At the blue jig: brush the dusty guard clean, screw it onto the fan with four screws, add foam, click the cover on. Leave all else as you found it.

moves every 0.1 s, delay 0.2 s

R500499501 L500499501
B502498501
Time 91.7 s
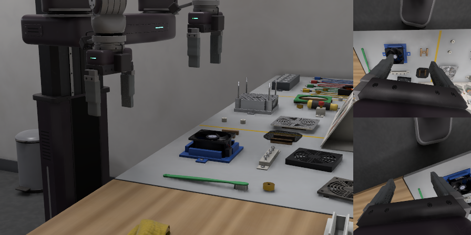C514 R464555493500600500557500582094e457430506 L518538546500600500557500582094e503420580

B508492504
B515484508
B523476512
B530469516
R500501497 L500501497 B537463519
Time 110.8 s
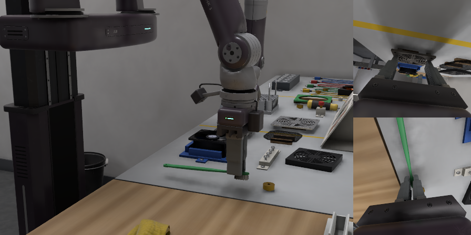C514 R529574462501600500542500591011e495457482 L538582558471570435592500460071e549472596

R499494550503490501500
R498498552503490501500
R498499552503490500500
R498499553503490500500
R499498553503489500500
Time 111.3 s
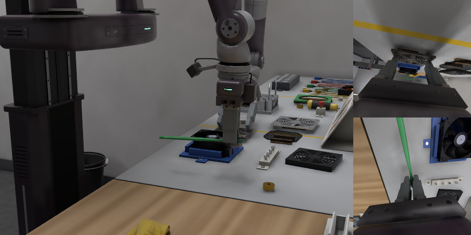C514 R528568486499600503527497596011e497450497 L538582558471570435592500460071e549472596

R497499552503489501500
R497499552503490501500
R498499552503490501500
R499499552503490501500
R498500552503490501500
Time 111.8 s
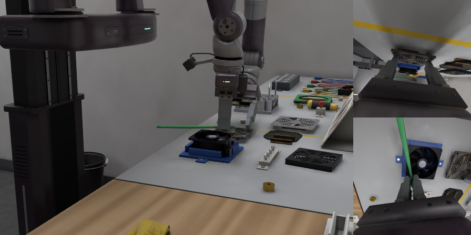C514 R527568514497600507508493599011e499448514 L538582558471570435592500460071e549472596

R498500552503489501500
R498501552503489501500
R498504549503490501500
R498512533502494501500
R499519517502497501500
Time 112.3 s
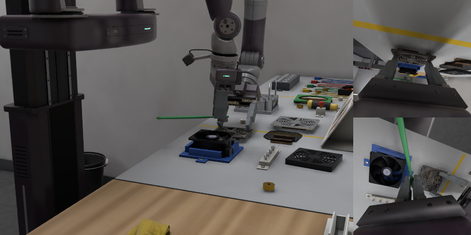C514 R527569542494599510489490599011e499451531 L538582558471570434592500460071e549472596

R500523506501499500500
R500523501
R499515500
hold
hold
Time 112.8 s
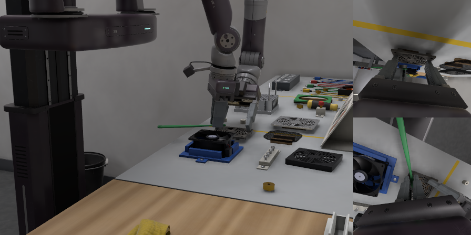C514 R526580549492599511485488598011e501461534 L538582558471570434592500460071e549472596

hold
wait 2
R500500499
hold
R500500499
hold
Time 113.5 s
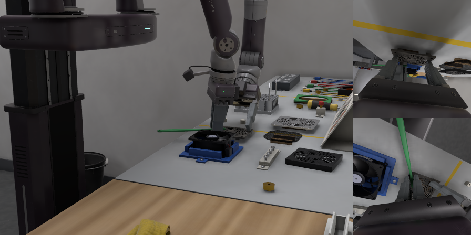C514 R526580549492599511485488598011e501461534 L538582558471570434592500460071e549472596

hold
R507500500
R518501500
R527502500
R529502500
R516501499
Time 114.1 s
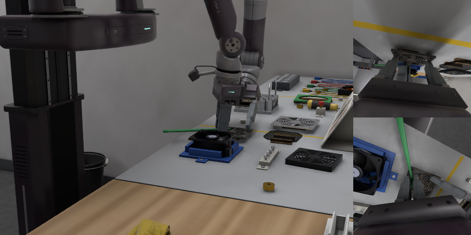C514 R533580549492599511485488598011e503463534 L538582558471570435592500460071e549472596

R493501497
R475501496
R466501495
hold
R505501501
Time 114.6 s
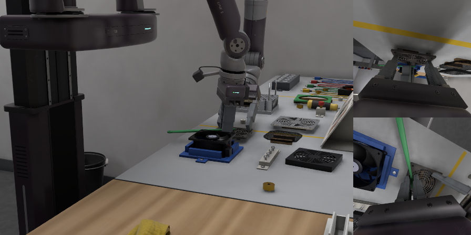C514 R529580547493599511485488598011e502462533 L538582558471570434591500460071e549472596

R524501504
R532502506
hold
R494500499
R475500496
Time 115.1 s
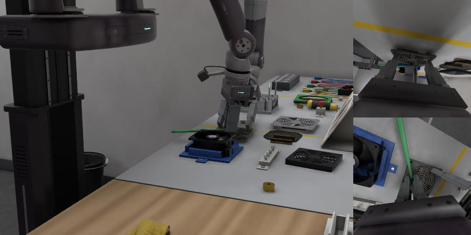C514 R537580549492599511485488598011e505465533 L538582558471570435592500460071e549472596

R467500495
R480501497
R506501501
R525501504
R533501505
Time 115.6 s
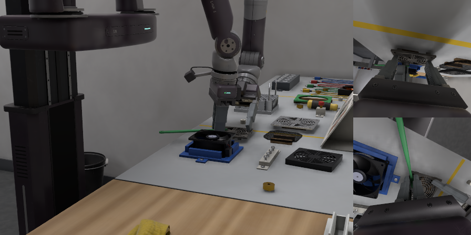C514 R529580548492599511485488598011e502462534 L538582558471570435592500460071e549472596

R518501503
R492501499
R474500496
R467500495
hold
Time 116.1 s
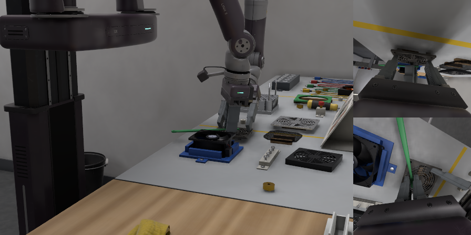C514 R532580548493599511485488598011e503463534 L538582558471570435592500460071e549472596

R506501501
R525501504
R531501505
hold
R493501499
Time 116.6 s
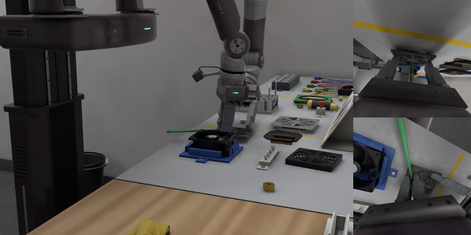C514 R536580549492599511485488598011e504465534 L538582558471570435592500460071e549472596

R474501496
R466500495
R480501497
R506501501
R525501504
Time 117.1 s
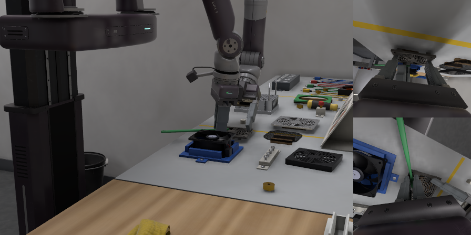C514 R527581548493599511485488598011e502461534 L538582558471570435592500460071e549472596

R531501505
hold
R493501499
R474501496
R467501494
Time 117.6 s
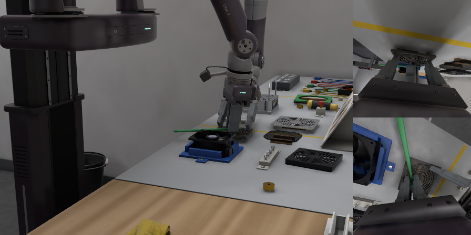C514 R536581549493599511485488598011e504465534 L538582558471570435592500460071e549472596

hold
R505501501
R524501505
R531501506
R518501503
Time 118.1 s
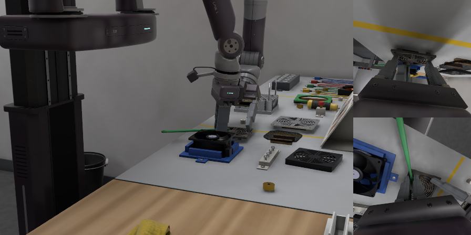C514 R532581549492599511485488598011e503464534 L538582558471570435592500460071e549472596

R493501498
R474501495
R466501495
R480501497
R505501501
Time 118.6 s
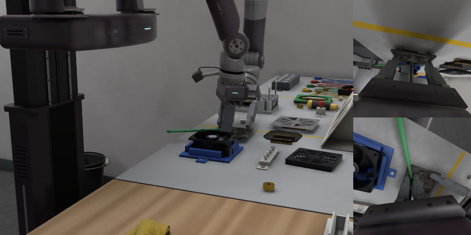C514 R529581549493599511485488598011e502462534 L538582558471570435592500460071e549472596

R524501504
R531501505
hold
R493501499
R474501496
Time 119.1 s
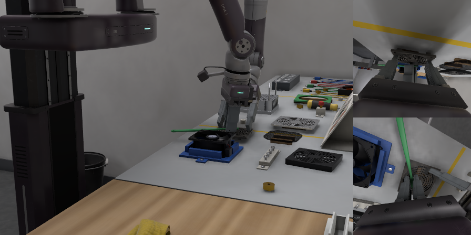C514 R537581550492599511485488598011e505466534 L538582558471570435592500460071e549472596

R467501495
hold
R505501501
R524501504
R531501505
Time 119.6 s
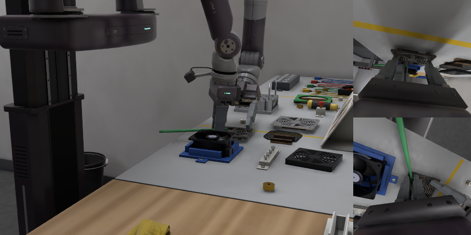C514 R529581549493599511485488598011e502462534 L538582558471570435592500460071e549472596

R518501503
R492501499
R474501496
R467501495
hold
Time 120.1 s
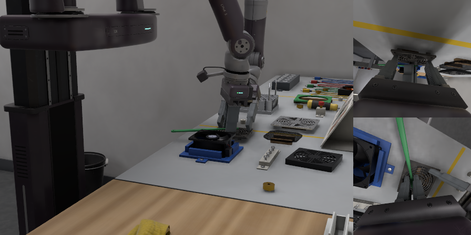C514 R532581550493599511485488598011e503464535 L538582558471570435592500460071e549472596

R505501501
R524501504
R531501505
R518501503
R493501499
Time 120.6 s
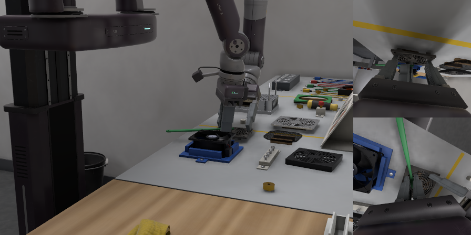C514 R535581550492599511485488598011e504465535 L538582558471570435592500460071e549472596

R474501496
R466501495
R472501496
hold
R495500499
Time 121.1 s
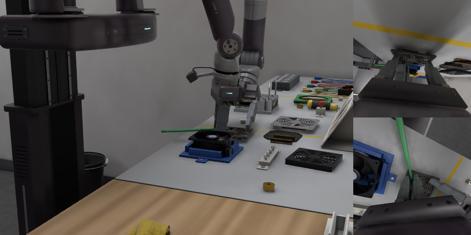C514 R526581549493599511485488598011e501461535 L538582558471570435592500460071e549472596

hold
hold
R506501501
R519501503
R529501505
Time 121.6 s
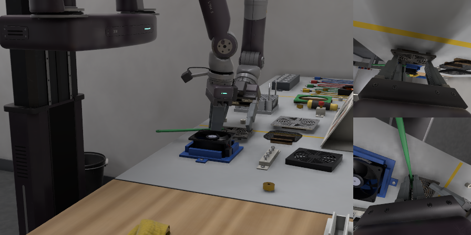C514 R526581549492599511485488598011e502461535 L538582558471570435592500460071e549472596

R532501505
R518501503
R493501499
R474501496
R467500494
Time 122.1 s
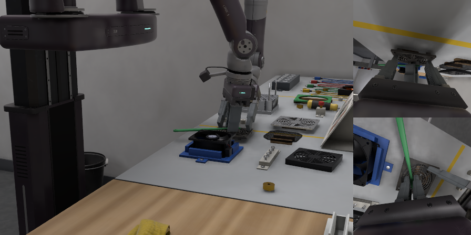C514 R535581551493599511485488598011e504465535 L538582558471570435592500460071e549472596

hold
R506501500
R525502503
R532502505
R519501503
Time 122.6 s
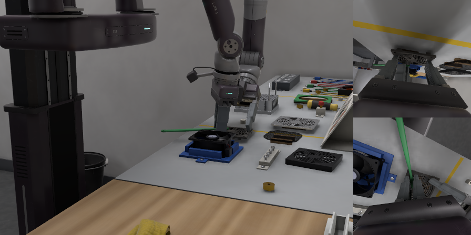C514 R532581550492599511485488598011e503464535 L538582558471570435592500460071e549472596

R493501498
R474500495 L498507499
R467500494
hold
R506501500
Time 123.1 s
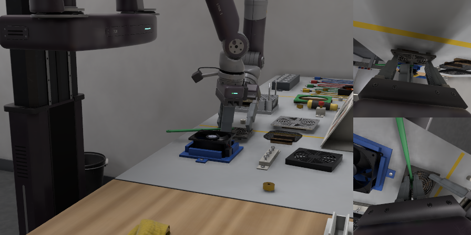C514 R529581549493599511485488598011e502462535 L538582558471570435592500460071e549472596

R525501503
R531501504
hold
R493501499
R475501495
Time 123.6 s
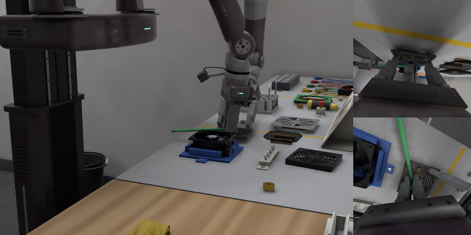C514 R537581550492599511485488598011e505466535 L538582558471570435592500460071e549472596

R467501494
R479501496
R504501500
R524501503
R532502505
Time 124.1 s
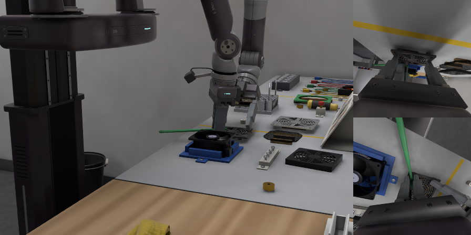C514 R529581549493599511485488598011e502463534 L538582558471570435592500460071e549472596

hold
R493501498
R474501495
R467500494
hold
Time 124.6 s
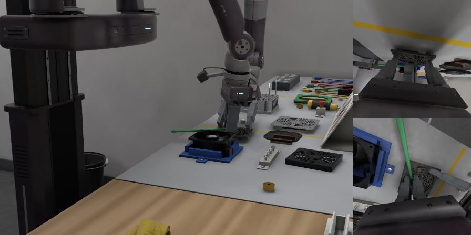C514 R532581549493599511485488598011e503464534 L538582558471570435592500460071e549472596

R506501500
R525501503
R531501504
hold
R493501498
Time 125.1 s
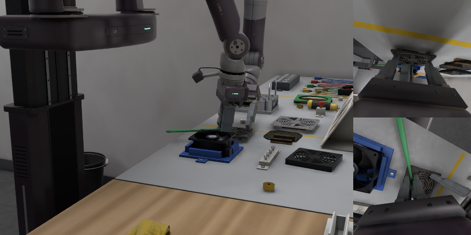C514 R536581550492599511485488598011e504466534 L538582558471570435592500460071e549472596

R474501495
R466501494
R479501496
R505501500
R524501503
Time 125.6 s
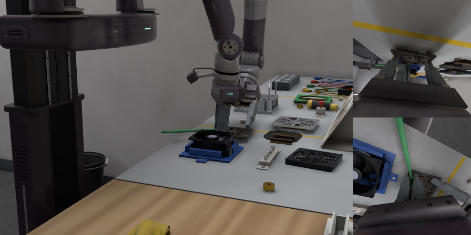C514 R528581548493599511485488598011e502462534 L538582558471570435592500460071e549472596

R531501505
hold
R493501498
R474501495
R466500493
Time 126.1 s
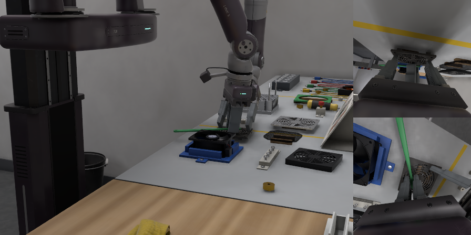C514 R536581549493599511485488598011e504465534 L538582558471570435592500460071e549472596

R479501496
R506501500
R525501504
R531501505
hold
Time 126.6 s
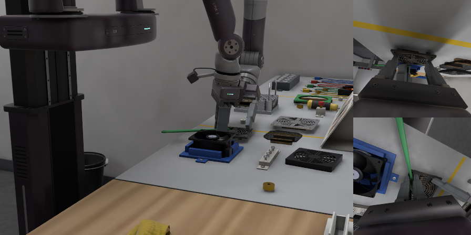C514 R532581549492599511485488598011e504464534 L538582558471570435592500460071e549472596

R493501498
R475501495
R467500494
R480501496
R506501500
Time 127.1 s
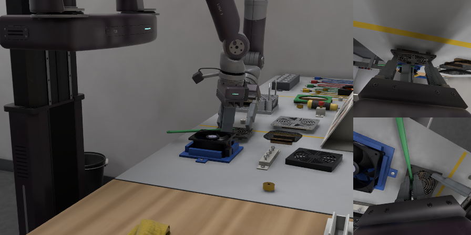C514 R529581548493599511485488598011e502462534 L538582558471570435592500460071e549472596

R524501503
R532501505
R519501503
R494501498
R474501495
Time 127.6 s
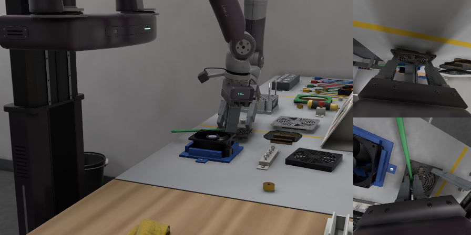C514 R537581549492599511485488598011e505466534 L538582558471570435592500460071e549472596

R466500494
R479500496
R506501500
R525501503
R532501505
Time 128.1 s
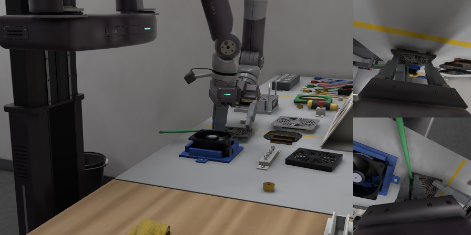C514 R529581548493599511485488598011e503463534 L538582558471570435592500460071e549472596

R519501503
R493501498
R475501495
R467500494
R472500495
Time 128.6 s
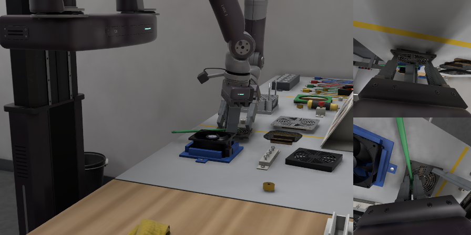C514 R533581548493599511485488598011e503464533 L538582558471570435592500460071e549472596

R486500497
R496500499
hold
hold
R506501501
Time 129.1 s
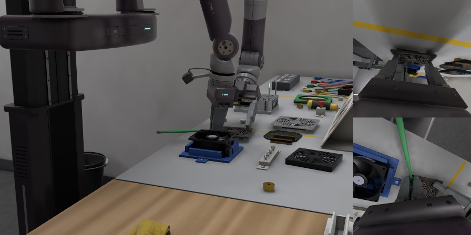C514 R526581547493599511485488598011e502461533 L538582558471570435592500460071e549472596

R519501503
R530501504
R533501505
R519501503
R493501499
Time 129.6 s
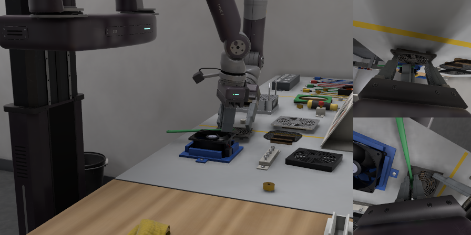C514 R536581548492599511485488598011e505466533 L538582558471570435592500460071e549472596

R475501497
R467500495
R479501497
R505501502
R524501505
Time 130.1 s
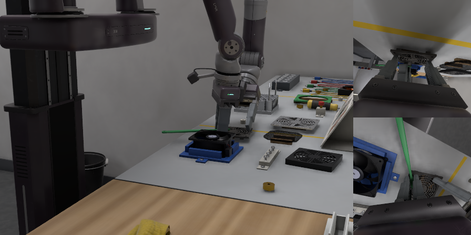C514 R528581547493599511485488598011e502462533 L538582558471570435592500460071e549472596

R532502506
R519501504
R494501500
R475501497
R466501495
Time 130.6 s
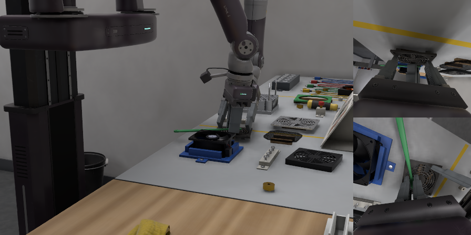C514 R536581549493599511485488598011e504466534 L538582558471570435591500460071e549472596

hold
R504500501
R524501505
R532501506
R519501504
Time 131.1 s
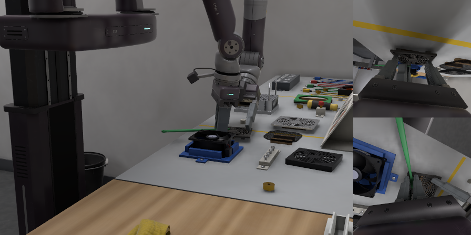C514 R532581549492599511485488598011e504464534 L538582558471570435592500460071e549472596

R493501499
R475501496
R466501495
R479501497
R505501502 L499507499
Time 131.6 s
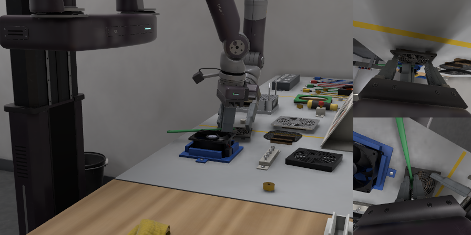C514 R529581549493599511485488598011e502463534 L538582558471570435592500460071e549472596

R524501505
R531501506
R519501504
R494501500
R475501497
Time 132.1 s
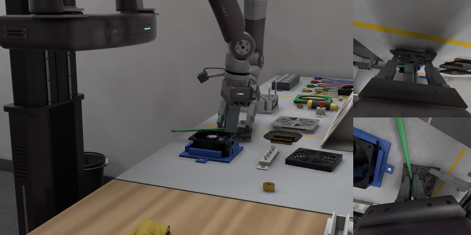C514 R537581551492599511485488598011e505467535 L538582558471570435592500460071e549472596

R466501495
R472501496
R486500497
R495500499
hold
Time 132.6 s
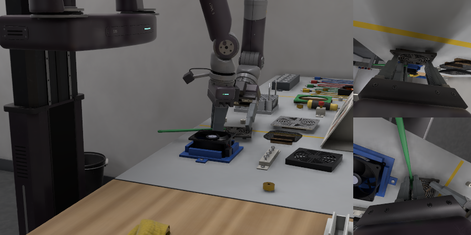C514 R526582549493599511485488598011e502462535 L538582558471570435591500460071e549472596

hold
R506501501
R519501503
R531501505
R534501505
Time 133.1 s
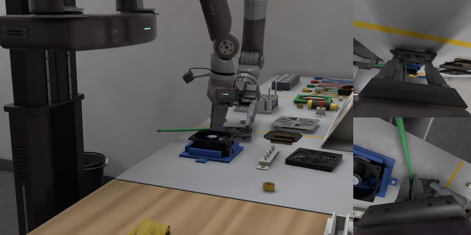C514 R529582550492599511485488598011e503463535 L538582558471570435592500460071e549472596

hold
R495501498
R475501495
R466501493
R480501495
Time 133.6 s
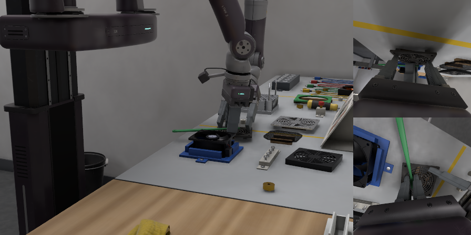C514 R533582550493599511485488598011e504465535 L538582558471570435591500460071e549472596

R505501500
R524501503
R533501504
R520501502
R494501498
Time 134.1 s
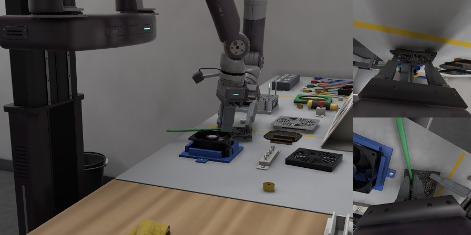C514 R536582550492599511485488598011e505466534 L538582558471570435592500460071e549472596

R475501495
R467500493
R480500495
R506501500
R525501503
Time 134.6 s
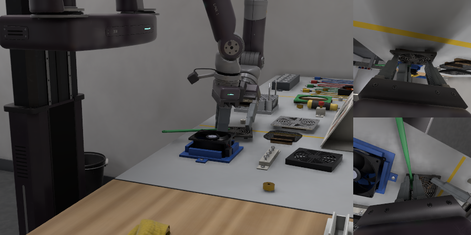C514 R528582548493599511485488598011e502463534 L538582558471570435592500460071e549472596

R533501504
R519501502
R494501498
R475501495
R466501493
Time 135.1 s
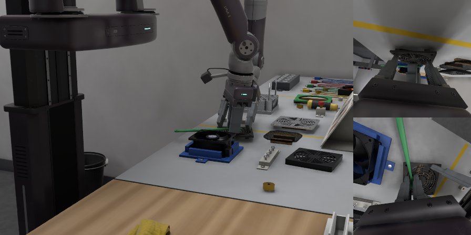C514 R537582549493599511485488598011e505466534 L538582558471570435591500460071e549472596

R479501495
R505501500
R524501503
R533501504
R519501502
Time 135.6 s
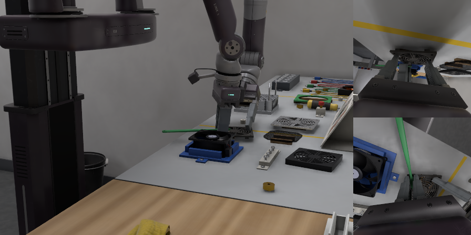C514 R531582548492599511485488598011e503463534 L538582558471570435592500460071e549472596

R494501498
R475501495
R466501493
R472501495
R486501497
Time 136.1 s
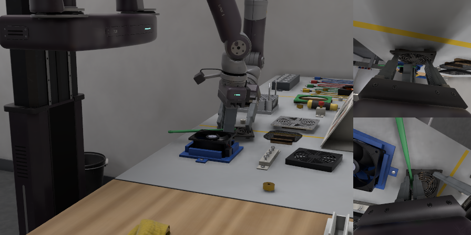C514 R530582547493599511485488598011e503463533 L538582558471570435591500460071e549472596

hold
hold
R501501500
R512500501
R526500503
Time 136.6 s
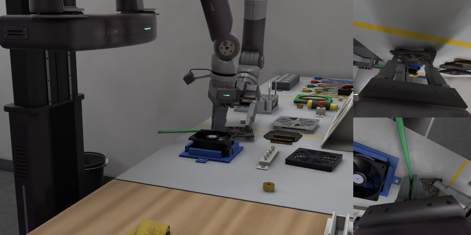C514 R527582547493599511485488598011e502462533 L538582558471570435591500460071e549472596

R533501504
R530502504
R507502501
R483501498
R469501495
